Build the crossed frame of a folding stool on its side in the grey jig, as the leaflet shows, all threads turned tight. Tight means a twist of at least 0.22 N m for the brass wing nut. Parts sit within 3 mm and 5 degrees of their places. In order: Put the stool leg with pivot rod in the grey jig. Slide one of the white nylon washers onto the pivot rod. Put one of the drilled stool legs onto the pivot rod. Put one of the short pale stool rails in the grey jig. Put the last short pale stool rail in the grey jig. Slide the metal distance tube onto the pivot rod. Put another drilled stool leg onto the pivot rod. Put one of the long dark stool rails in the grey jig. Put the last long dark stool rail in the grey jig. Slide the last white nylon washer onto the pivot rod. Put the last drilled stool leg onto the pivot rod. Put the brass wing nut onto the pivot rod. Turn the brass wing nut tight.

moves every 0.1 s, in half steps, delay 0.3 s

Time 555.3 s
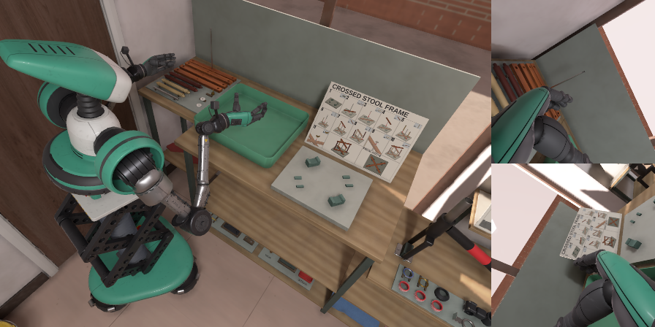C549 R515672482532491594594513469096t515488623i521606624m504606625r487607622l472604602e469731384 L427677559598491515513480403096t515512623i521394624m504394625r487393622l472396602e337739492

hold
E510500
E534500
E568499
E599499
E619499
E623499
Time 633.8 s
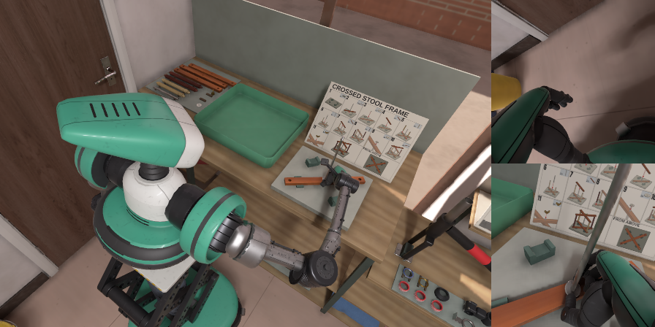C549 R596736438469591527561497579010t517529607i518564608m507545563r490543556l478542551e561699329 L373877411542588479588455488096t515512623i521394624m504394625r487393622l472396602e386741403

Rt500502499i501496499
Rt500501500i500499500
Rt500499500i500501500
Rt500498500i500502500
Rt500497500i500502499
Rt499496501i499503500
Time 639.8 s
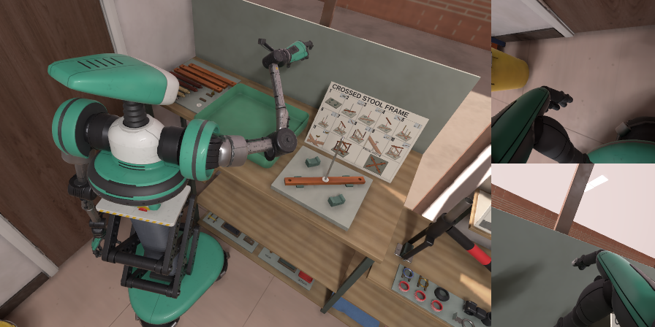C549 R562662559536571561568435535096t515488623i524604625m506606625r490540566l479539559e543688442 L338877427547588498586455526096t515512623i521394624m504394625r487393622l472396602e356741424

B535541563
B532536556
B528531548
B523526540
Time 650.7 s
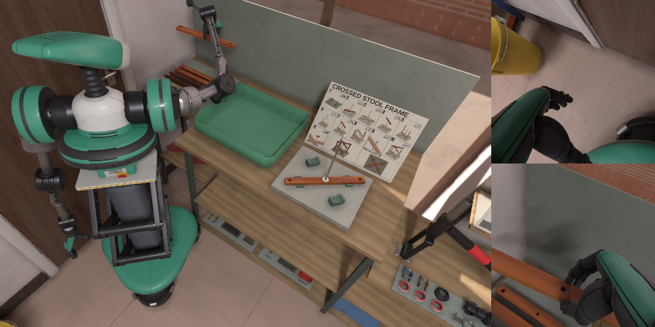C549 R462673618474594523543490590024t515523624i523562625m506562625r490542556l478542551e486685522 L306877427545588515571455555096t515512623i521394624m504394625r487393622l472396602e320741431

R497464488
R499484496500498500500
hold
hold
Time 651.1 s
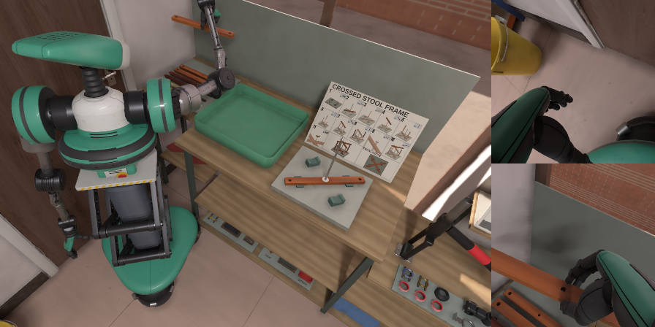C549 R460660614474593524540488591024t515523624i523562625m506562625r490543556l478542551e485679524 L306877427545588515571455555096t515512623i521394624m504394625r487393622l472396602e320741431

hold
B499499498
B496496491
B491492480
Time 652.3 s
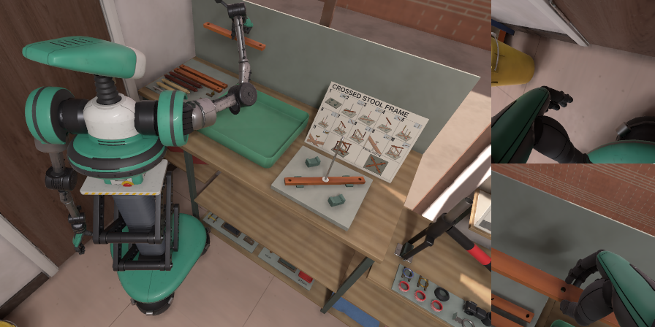C549 R504659586479594528557488582024t515523624i523562625m506562625r490543556l478542551e508678497 L316878432547588506580455540096t515512623i521394624m504394625r487393622l472396602e330741433

B463471419
B462470419
B463471421
B464472424
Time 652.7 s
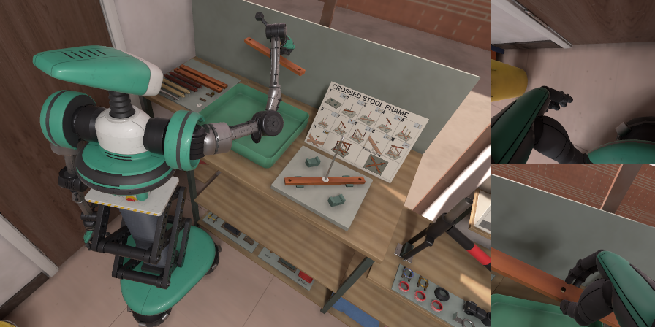C549 R548659542486593533574488567024t515523624i523562625m506562625r490543556l478542551e531678456 L330877436547588495587455521096t515512623i521394624m504394625r487393622l472396602e343741433

B467473427
B470475433
B473478440
Rt501536486 B476481448
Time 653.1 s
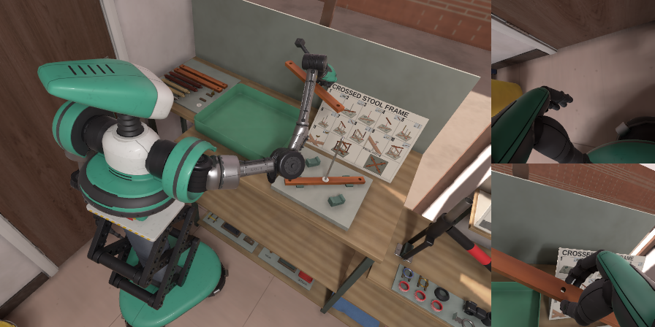C549 R581659488493593535587488548024t515523624i523562625m506562625r490543556l478542551e544678409 L344877436544588485589455500096t515512623i521394624m504394625r487393622l472396602e356741430

B480484457
B485487467
B490491478
B495495489
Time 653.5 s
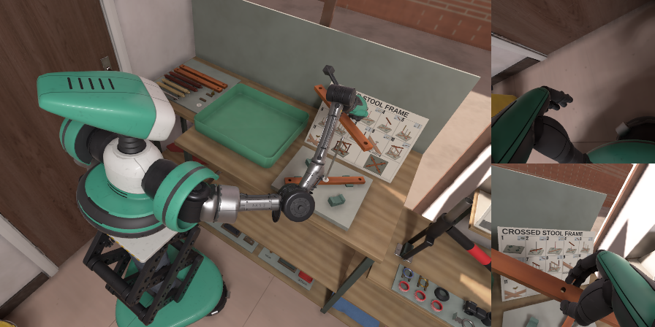C549 R596659445499593536594488532024t514523624i523562625m506562626r490543556l478542551e547678371 L354877434541588477588455485096t515512623i521394624m504394625r487393622l472396602e366741426

hold
R498498505
hold
Rt505536486
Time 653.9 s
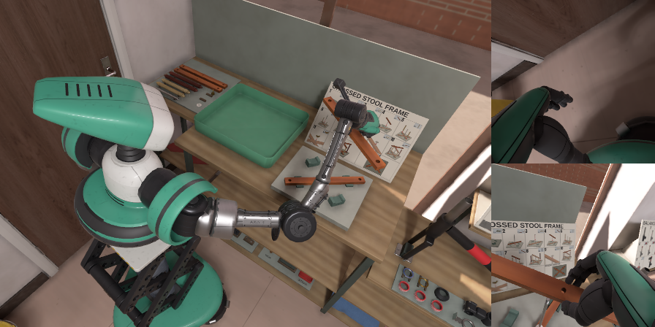C549 R600659430502593536596488527024t513523624i523562625m506562626r490543556l478542551e546678356 L358877433540588475587455480096t515512623i521394624m504394625r487393622l472396602e370741424

hold
hold
hold
R505498519500500496500
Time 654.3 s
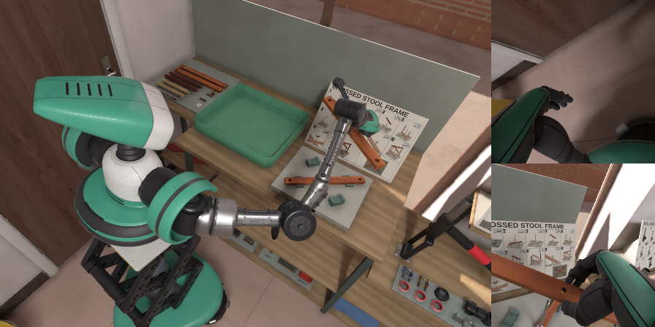C549 R600659431502593536596488527024t513523624i523562625m506562626r490543556l478542551e546678356 L357877433540588475587455480096t515512623i521394624m504394625r487393622l472396602e370741424

R509498534501498492500
R506512531503498488500
R500526515505500485500
R497532501505502485500
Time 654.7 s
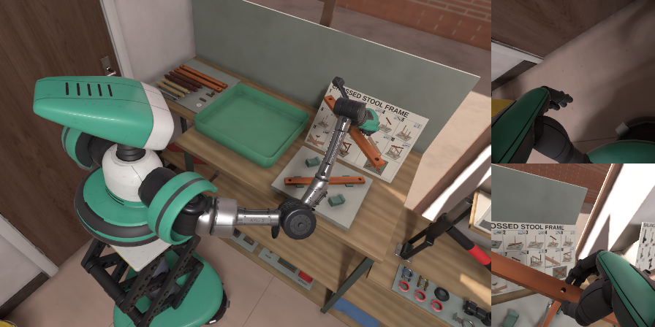C549 R600659432503593536595487527024t514523624i523562625m506562626r490543556l478542551e546677357 L357877433540588475587455480096t515512623i521394624m504394625r487393622l472396602e370741424

R497524497505500489500
R496512498503500493500
R497504501501500498500
hold
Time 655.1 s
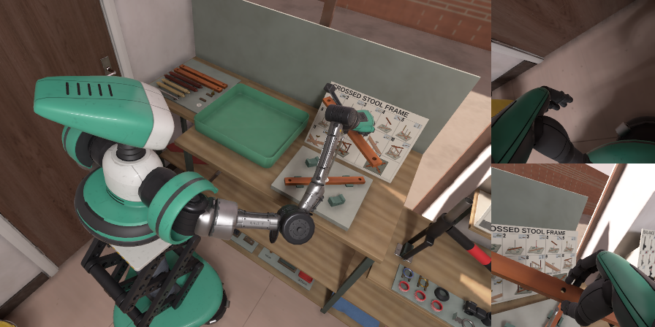C549 R601663437512592538594477527024t514523624i523562625m506562626r490543556l478542551e545682355 L357877433540588475587455480096t515512623i521394624m504394625r487393622l472396602e370741424

hold
hold
hold
R499498497
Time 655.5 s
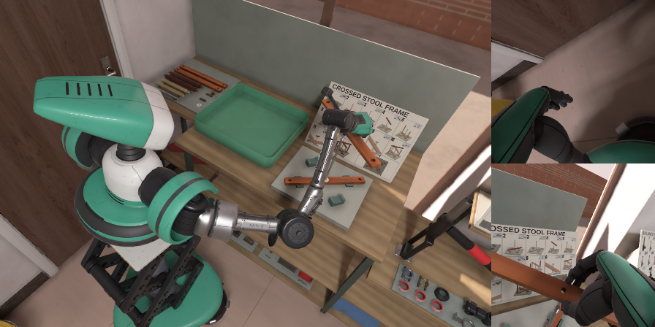C549 R601665437514591539593474527024t514523624i523562625m506562626r490543556l478542551e545684352 L357877433540588475587455480096t515512623i521394624m504394625r487393622l472396602e370741424

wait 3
R498500499
R495502498
R491502496
R490502493t506536486i497483493
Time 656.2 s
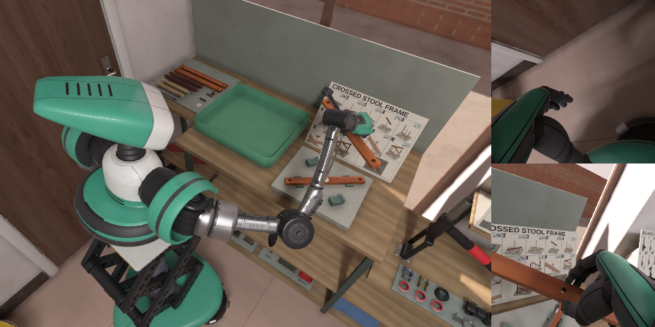C549 R600665437514591539593474527024t514523624i523562625m506562626r490543556l478542551e545684352 L357877433540588475587455480096t515512623i521394624m504394625r487393622l472396602e370741424

R489502495498500499500
R489504495
R489504495
R491504496
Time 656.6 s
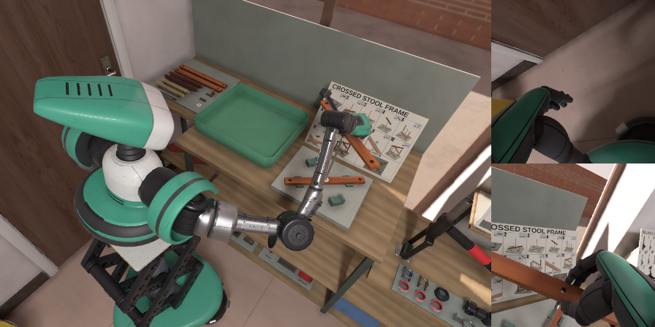C549 R599666436514591539593474527024t514523624i523562625m506562626r490543556l478542551e545684351 L357877433540588475587455480096t515512623i521394624m504394625r487393622l472396602e370741424

R493504497500498500500
R496506498t502536486
R501508498
R504510500
